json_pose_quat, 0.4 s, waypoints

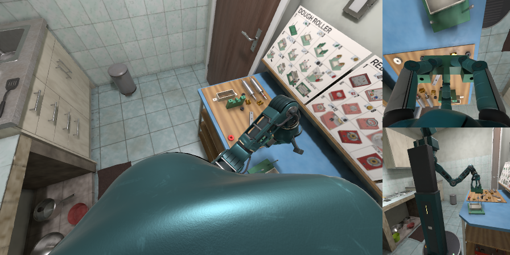R 205 -452 180, 0 -1 -100, 62 78 -1, 25, tips 0 -19 151, 17 10 151, -21 12 152. Base. Camera 91 -23 781, 45 -16 -88, -34 -94 0
{"arm": {"position": [0.205, -0.452, 0.180], "rotation": [0.001, -0.328, -0.945, 0.003], "gripper": 0.025, "thumb": [0.000, -0.019, 0.151], "index": [0.017, 0.010, 0.151], "middle": [-0.021, 0.012, 0.152]}, "base": [0.000, 0.000, 0.000]}

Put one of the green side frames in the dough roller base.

{"arm": {"position": [0.121, -0.432, 0.189], "rotation": [0.001, -0.204, -0.979, 0.000], "gripper": 0.010, "thumb": [-0.001, -0.013, 0.149], "index": [0.009, 0.013, 0.149], "middle": [-0.007, 0.001, 0.144]}}
